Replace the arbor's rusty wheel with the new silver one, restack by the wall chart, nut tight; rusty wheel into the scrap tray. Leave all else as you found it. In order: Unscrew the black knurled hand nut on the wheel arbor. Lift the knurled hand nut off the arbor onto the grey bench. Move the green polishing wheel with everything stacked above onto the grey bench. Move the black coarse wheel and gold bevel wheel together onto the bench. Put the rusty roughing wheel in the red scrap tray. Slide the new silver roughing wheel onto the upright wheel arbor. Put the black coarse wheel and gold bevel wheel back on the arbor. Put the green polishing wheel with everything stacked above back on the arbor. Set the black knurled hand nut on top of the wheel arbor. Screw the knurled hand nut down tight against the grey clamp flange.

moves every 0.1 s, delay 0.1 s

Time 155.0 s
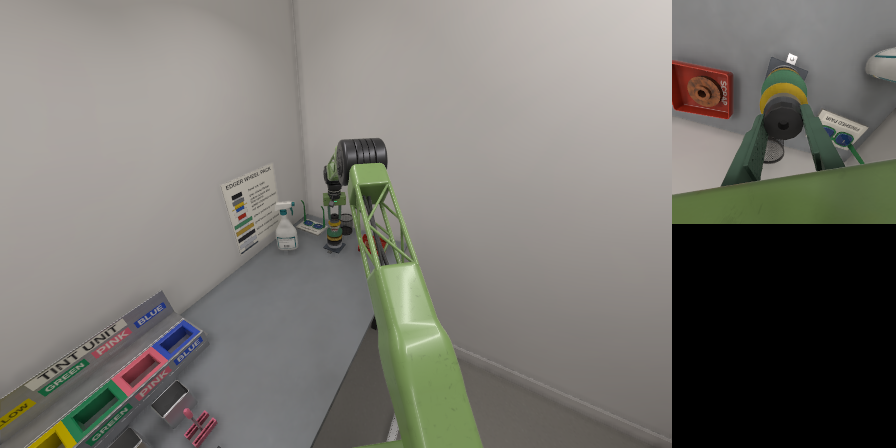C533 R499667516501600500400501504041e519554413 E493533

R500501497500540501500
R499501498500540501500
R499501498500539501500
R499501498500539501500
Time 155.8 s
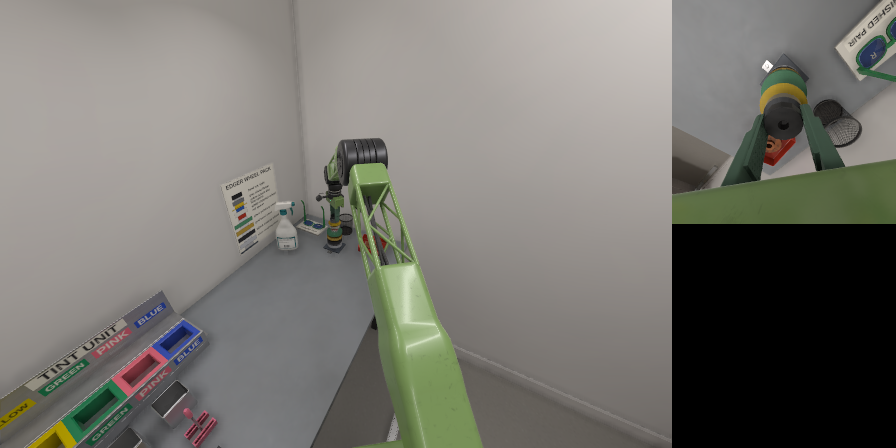C533 R499667515500600500468500595041e519554413 E493533

R498501499501537500500
R498501499501523500500
hold
hold
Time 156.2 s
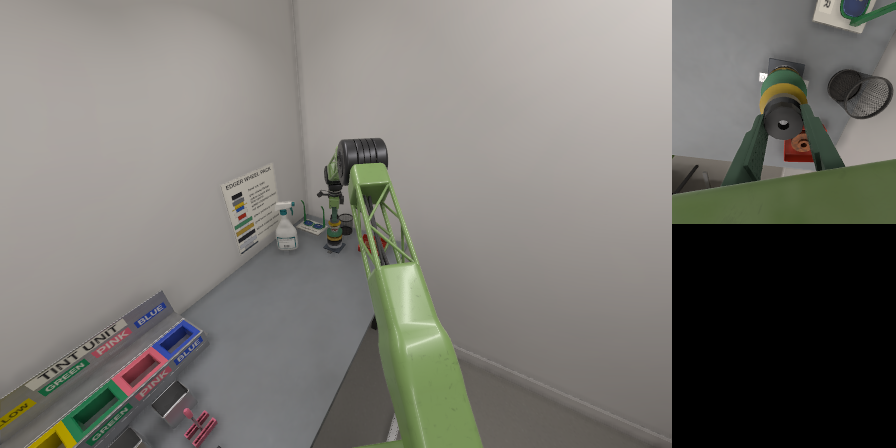C533 R500667515500600500510500599041e519553413 E493533

hold
R498501500501506500500
R498501500501510500500
R498501500501512500500
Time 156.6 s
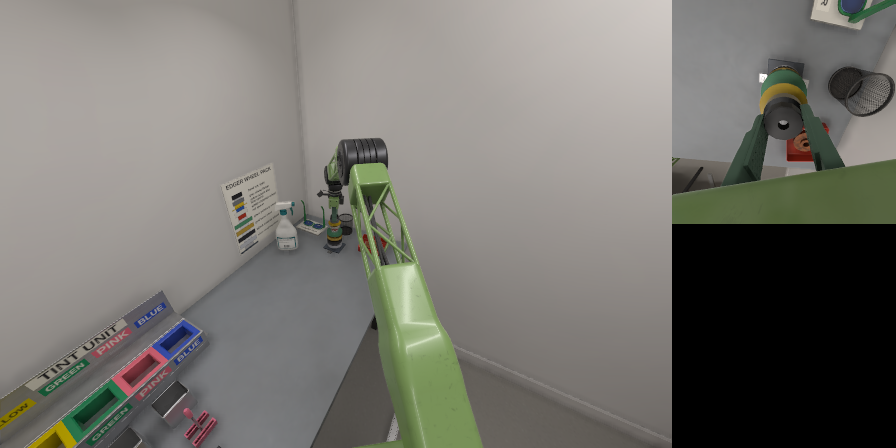C533 R500667515500600499513500599041e519554413 E493533

R498501500501512500500
R498501500501512500500
R498501500501512500500
R498501500501508500500
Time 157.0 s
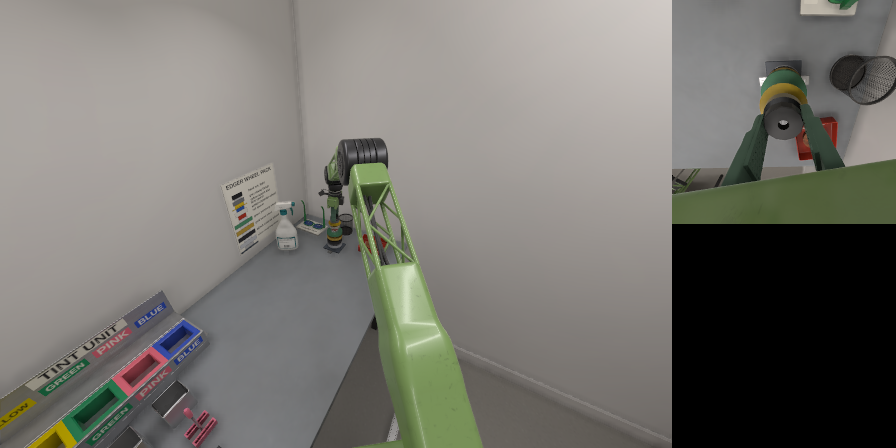C533 R500667515500600499531500595041e519553413 E493533

hold
hold
R498501500501505500520
hold
R498501500
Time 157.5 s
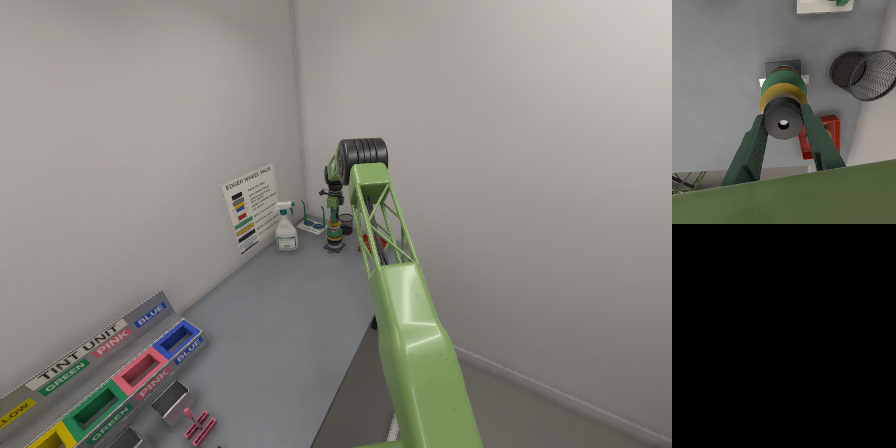C533 R499667515500600500534500594050e519553413 E493533

hold
hold
hold
hold
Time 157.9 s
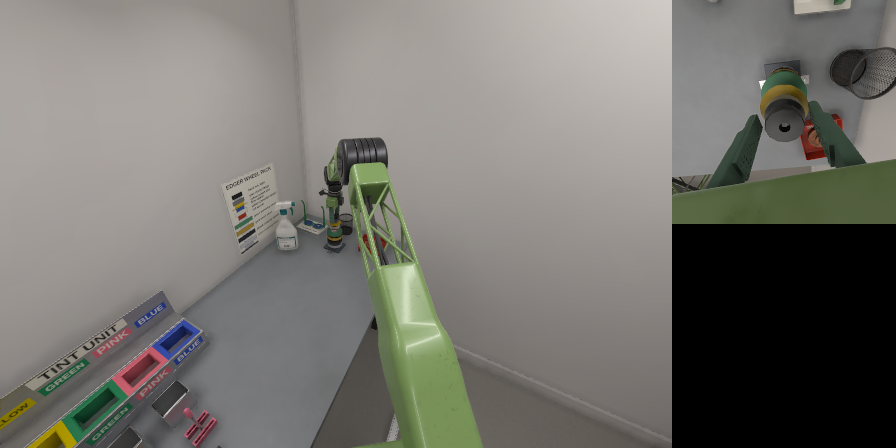C533 R499667515500600500536500593062e519553413 E493533

hold
R500495500
R500489499500500500540
R500479497500500500540
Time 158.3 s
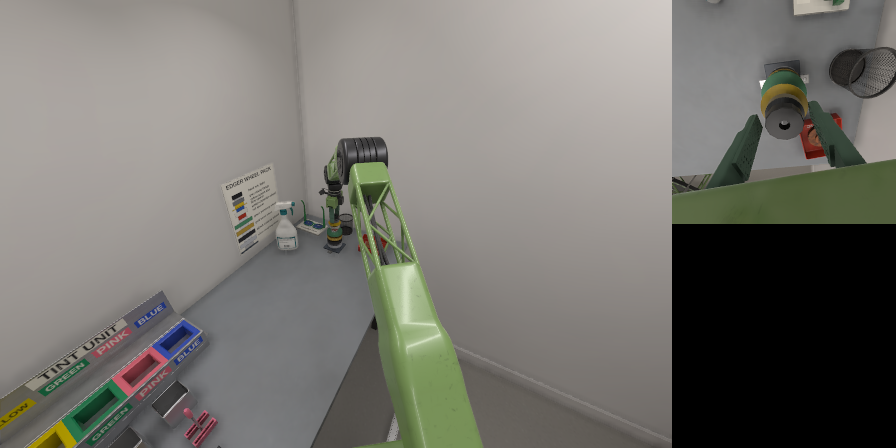C533 R499666515500600500536500593062e519553413 E493533

R501471495500500500540
R502462490500500500531
R503460486
R503463483
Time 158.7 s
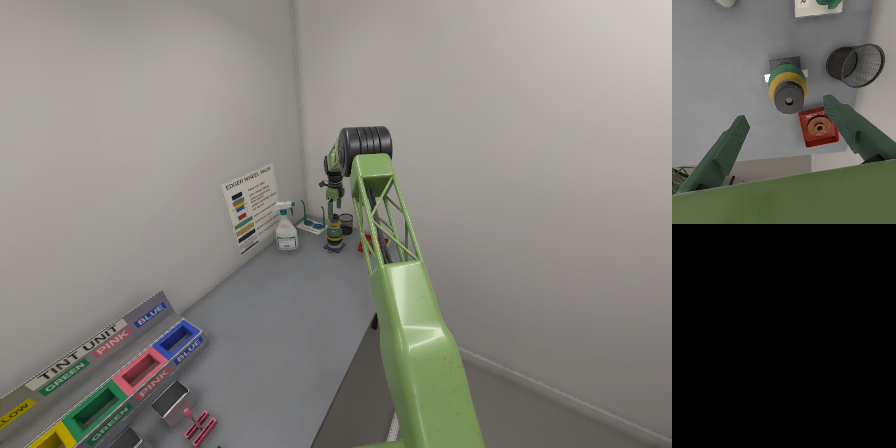C533 R500650511500600501536500593104e520542406 E493533

R503470484
R502480488
R501488493
R501496497
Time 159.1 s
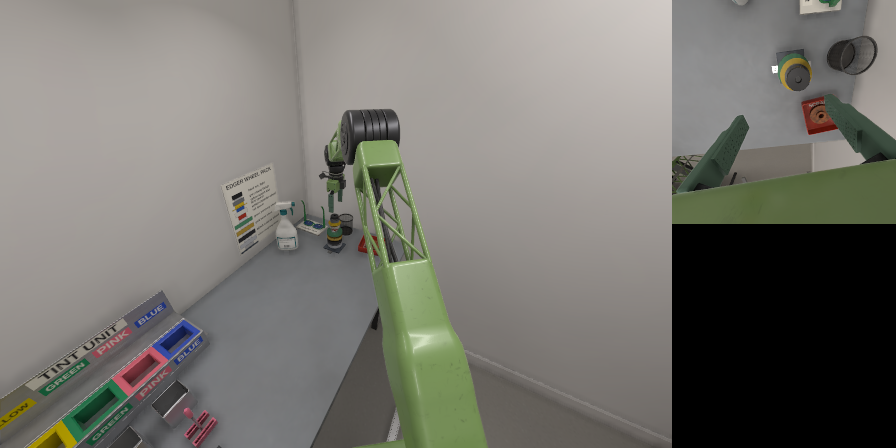C533 R501640505500600501536500593104e521533400 E493533

hold
R500500500
hold
hold
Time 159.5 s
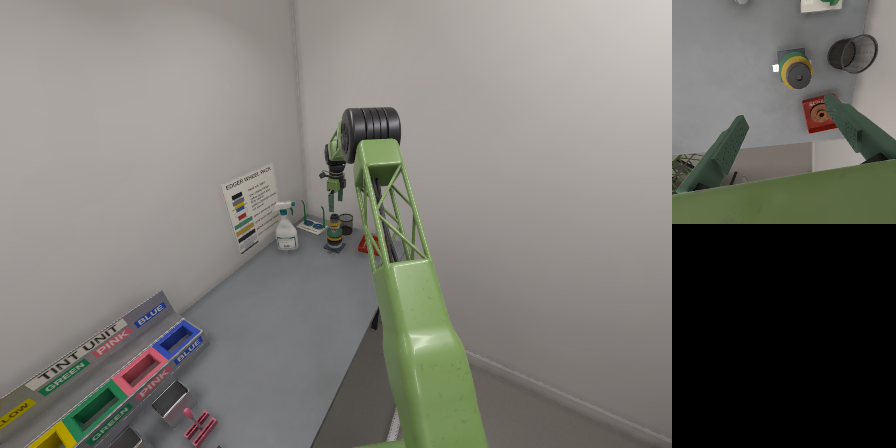C533 R501640505500600500536500593104e521533400 E493533

hold
hold
hold
hold
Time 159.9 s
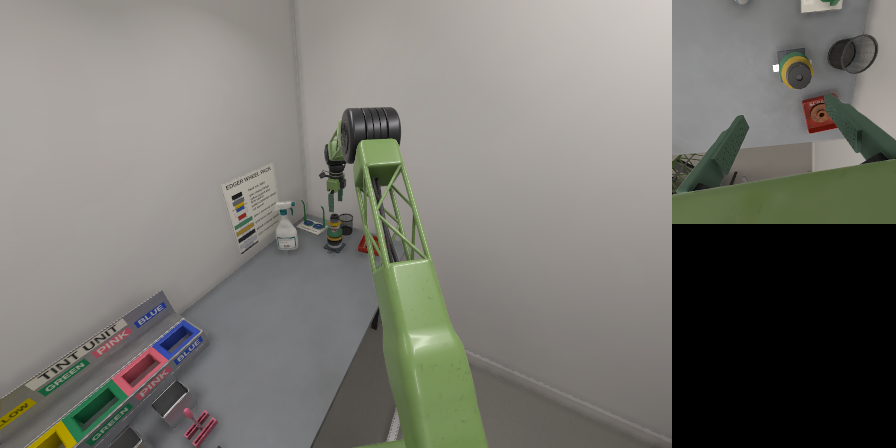C533 R501640505500600500536500593104e521533400 E493533

done
